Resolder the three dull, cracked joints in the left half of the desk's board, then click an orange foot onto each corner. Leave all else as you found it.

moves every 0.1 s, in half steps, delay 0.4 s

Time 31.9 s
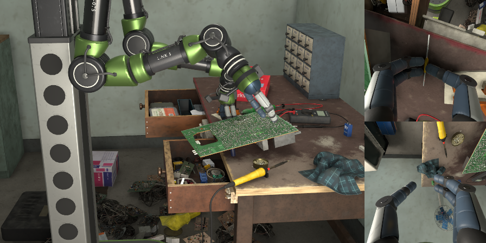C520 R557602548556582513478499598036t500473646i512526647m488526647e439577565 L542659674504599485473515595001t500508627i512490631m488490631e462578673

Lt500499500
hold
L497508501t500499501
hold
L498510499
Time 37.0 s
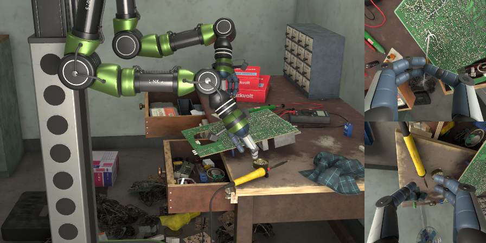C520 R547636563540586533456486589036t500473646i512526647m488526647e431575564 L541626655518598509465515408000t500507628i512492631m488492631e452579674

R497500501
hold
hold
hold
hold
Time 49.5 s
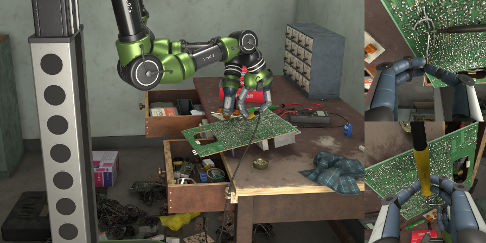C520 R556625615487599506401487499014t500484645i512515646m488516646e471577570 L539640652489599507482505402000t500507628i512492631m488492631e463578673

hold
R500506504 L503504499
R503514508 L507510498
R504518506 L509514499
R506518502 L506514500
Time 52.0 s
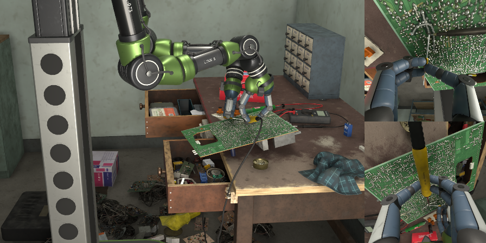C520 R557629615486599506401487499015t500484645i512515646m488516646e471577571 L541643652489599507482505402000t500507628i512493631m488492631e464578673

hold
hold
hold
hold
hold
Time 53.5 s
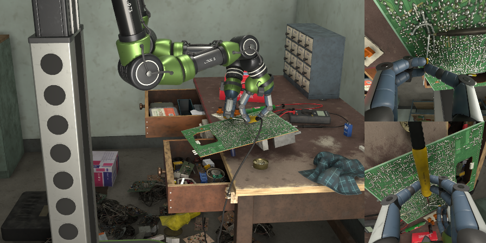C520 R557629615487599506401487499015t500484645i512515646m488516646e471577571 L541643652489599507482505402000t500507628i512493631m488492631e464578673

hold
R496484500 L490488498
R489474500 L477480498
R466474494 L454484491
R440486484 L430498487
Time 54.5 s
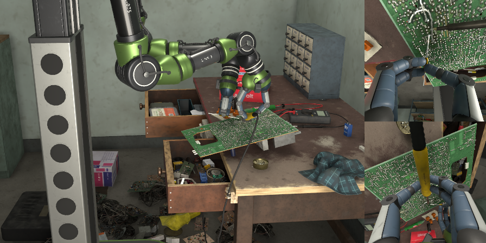C520 R553626615487599506401487499014t500484645i512515646m488516646e468578569 L535641651489599507482505402000t500507628i512492631m488492631e458578673

R478504496
hold
hold
hold
hold
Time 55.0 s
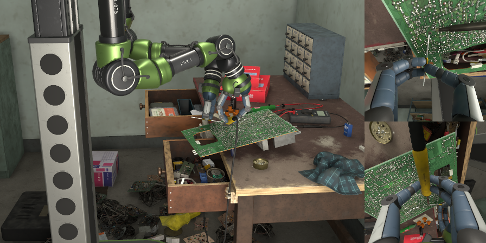C520 R538628611487599507401487500014t500484645i512515646m488516646e455579562 L521643648489599507482505402000t500507628i512492631m488492631e446578675

hold
hold
R497508501 L500506500
R497516503 L503512499
R497522503 L503516499
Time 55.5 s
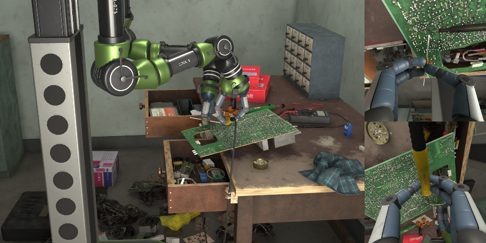C520 R537628611487599507401487500014t500484645i512515646m488516646e454579561 L520643648489599507482505402000t500507628i512492631m488492631e445578675

R497520501 L503514499
R500514500 L500510500
hold
hold
R498500499
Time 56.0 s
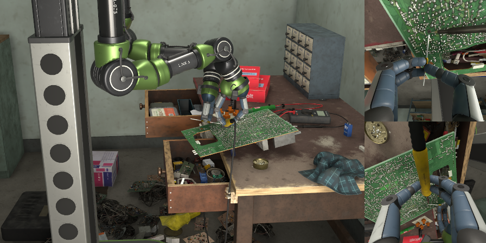C520 R537630611487599506401487500014t500484645i512515646m488516646e454579561 L521645648489599507482505402000t500507628i512492631m488492631e445578675

hold
hold
hold
hold
hold
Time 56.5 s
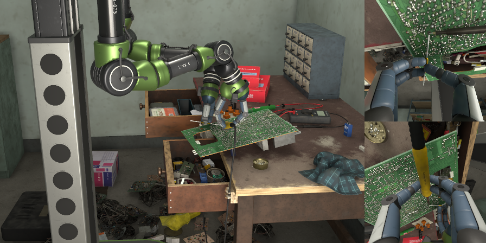C520 R537632611487599507401487500015t500484645i512515646m488516646e454578561 L521646648489599507482505402000t500507628i512493631m488492631e446578675

hold
hold
hold
hold
hold
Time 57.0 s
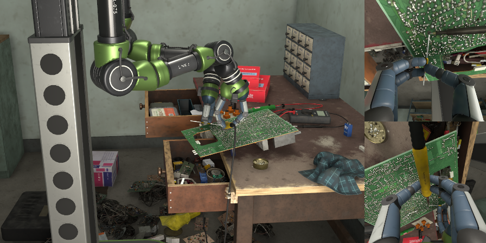C520 R537632611487599507401487500015t500484645i512515646m488516646e454578561 L521646648489599507482505402000t500507628i512493631m488492631e446578675

hold
hold
hold
hold
hold
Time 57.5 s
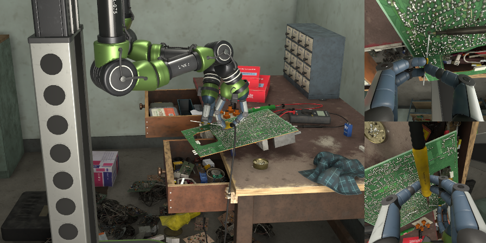C520 R537632611487599507401487500015t500484645i512515646m488516646e454578561 L521646648489599507482505402000t500507628i512493631m488492631e446578675

hold
hold
hold
hold
hold
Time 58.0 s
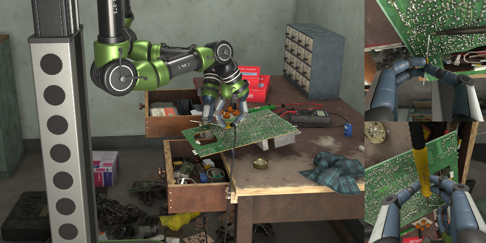C520 R537632611487599507401487500015t500484645i512515646m488516646e454578561 L521646648489599507482505402000t500507628i512493631m488492631e446578675

hold
hold
hold
hold
hold
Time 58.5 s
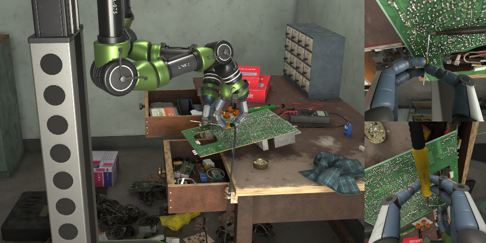C520 R537632611487599507401487500015t500484645i512515646m488516646e454578561 L521646648489599507482505402000t500507628i512493631m488492631e446578675

hold
hold
hold
hold
hold
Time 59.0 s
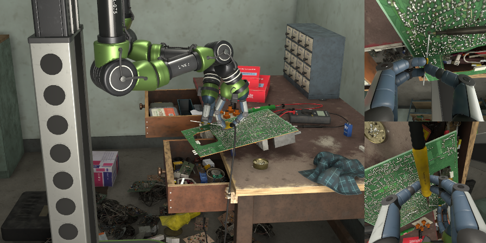C520 R537632611487599507401487500015t500484645i512515646m488516646e454578561 L521646648489599507482505402000t500507628i512493631m488492631e446578675

R497488501 L496492499
R495480502 L494486500
R494472500 L491482501
R493470497 L491482501
R495476496
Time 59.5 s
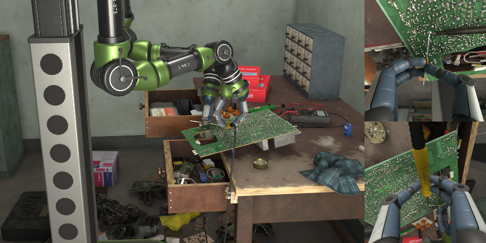C520 R537632611487599507401487500015t500484645i512515646m488516646e454578561 L521646648489599507482505402000t500507628i512493631m488492631e446578675

R497486497 L494492500
hold
L498498499
hold
hold
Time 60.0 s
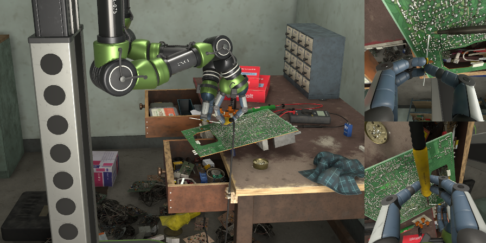C520 R536628611487599507401487500015t500484645i512515646m488516646e454578561 L520643648489599507482505402000t500507628i512492631m488492631e444578675

hold
R494480498
R495464490500504500500
R507456460507518498500
R522458425514536497500 L498496499
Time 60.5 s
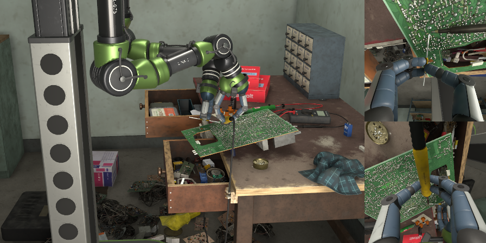C520 R537627611487599507401487500015t500484645i512515646m488516646e454578561 L520643648489599507482505402000t500507628i512492631m488492631e444578675

R535470389524554494500 L498478499
R546482368526564493500 L502458501501502498500
R547496358529570492500 L515444510504514491500
R547510358530574490500 L535442522508528479500
R539534367528576487500 L558460533512546468500
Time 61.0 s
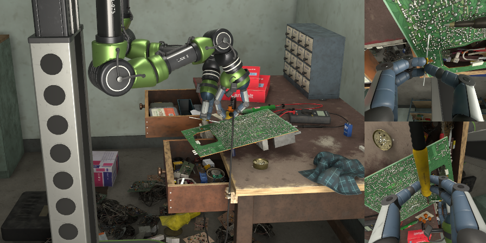C520 R538622606488599511401487507015t500484645i512515646m488516646e452578560 L520643648489599507482505402000t500507628i512492631m488492631e444578675

R531560379527578485500 L572482540516558459500
R519590398524576481500 L578498542518568458500
R508612417522572481500 L577500540520574458500
R501618441517558483500 L573498534521578461500
R498612461511542487500 L568496530522580464500
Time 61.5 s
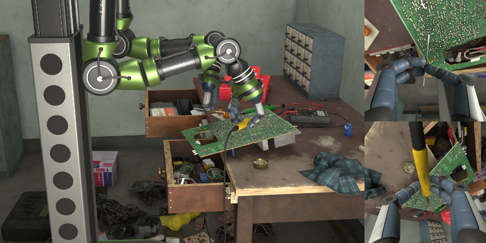C520 R547621580504594533414486549015t500484645i512515646m488516646e445578562 L525634651499599510471510405000t500507628i512492631m488492631e445578675

R497596480505526491500 L561494525523582468500
R497580490 L556494521523584472500
R497558497 L549492516523586479500
R498538499 L542492514523586483500
R497520501 L532494512524586488500
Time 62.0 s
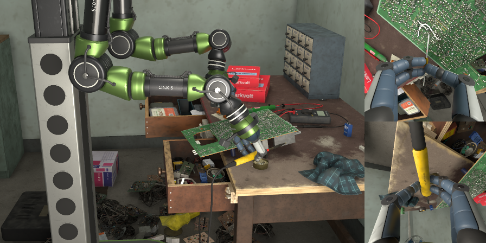C520 R551641564530587539442484580015t500484645i512515646m488516646e439577565 L541634658533593515435534432000t500507628i512492631m488492631e448578674

R497510501t500517493i500483492m500485494 L522496510524586492500
Rt500506498i500494498m500495498 L513498511524586498500
Rt500499500i500501500m500501500 L507500511525586503500
Rt500498500i500502500m500502500 L500502513525586507500
Rt500497500i500503500m500503500 L492502516525586512500
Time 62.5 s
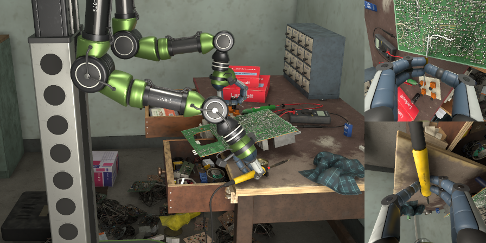C520 R551653563534586538446485583015t500484645i512515646m488516646e440577565 L552632662553585501416553490000t500507628i512492631m488492631e452579674

Rt500497500i500504500m500504500 L483502522525584518500
Rt500493500i500507500m500507500 L475502527524584522500
Rt500492500 L468500533524582528500
R498496499t500492500 L462500539524580533500
R498478499t500494500 L459512540523578534500
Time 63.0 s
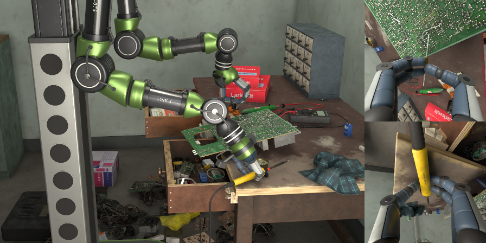C520 R551653563534586538446485583020t500481645i512518646m488518646e440577565 L553632664548587486423549542000t500507628i512492631m488492631e454579673

R498456499 L460532538521572534500
R498426499t500500501 L470562529518554526500
R500406494501502498500t500502500 L478584518511534517500
R505396470499512497500t500503500 L488588508
R509394437497524497500t500502500 L492574503
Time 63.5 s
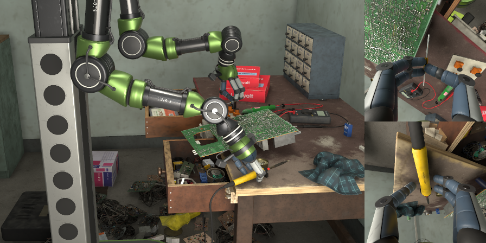C520 R551653563534586538446485583036t500472645i512524646m488525646e440577565 L547633670520596481453527584000t500507628i512492631m488492631e458578673

R507402402493538495500 L495548502
R504408375491548495500 L497524501
R495414361489554494500
R487414354489558494500
R474416353490560492500 L498500499
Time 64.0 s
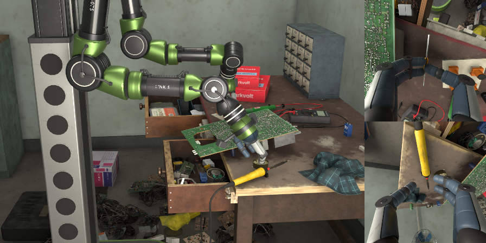C520 R551636559537586536450486586035t500473645i512525646m488525646e437576566 L543648674504599485473516595000t500507628i512492631m488492631e460578673

R464416356488560491500
R453418365488560491500
R448422376488556491500
R453436399490546492500
R462452426493536495500
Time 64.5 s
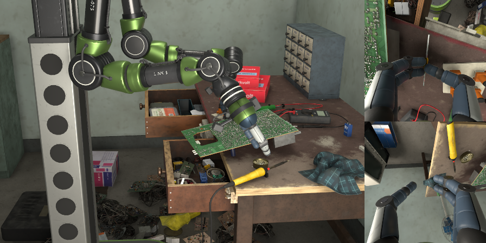C520 R551618532550585515483493598034t500474645i512525646m488525646e439577570 L542651674504599485473516595000t500507628i512492631m488492631e460578673

R476470455494522498500
R487484478
hold
hold
hold
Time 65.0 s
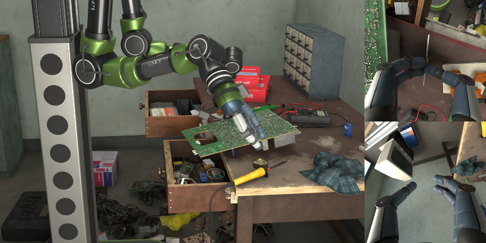C520 R543604509556583491517499598034t500474645i512525646m488525646e441577573 L542651674504599485473516595000t500507628i512492631m488492631e460578673

Lt500497499i500503498m500504498
hold
hold
L499514502
L499528502
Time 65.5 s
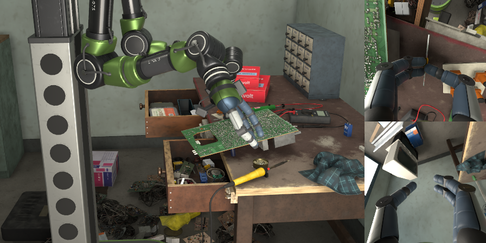C520 R541602506555582487522500597034t500474645i512525646m488525646e442577573 L542651674504599485473516595000t500507628i512492631m488492631e460578673

L499538502
L498536499t500498499m500503498
L498526499t500499500i500501500m500501500
L498516499t500501500i500499500m500499500
Lt500502500i500498500m500498500
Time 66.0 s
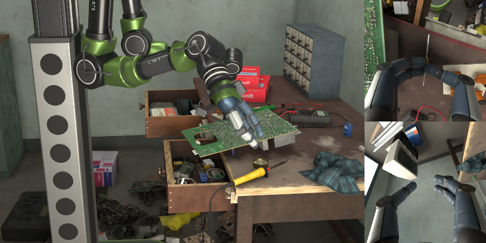C520 R541602506555582487522500597034t500474645i512525646m488525646e442577573 L542653674504599485473516595000t500507628i512492631m488492631e460578673

Lt500504500i500496500m500496500
Lt500508501i500492500m500492500
Lt500508501
Lt500507501
L497498501t500506501
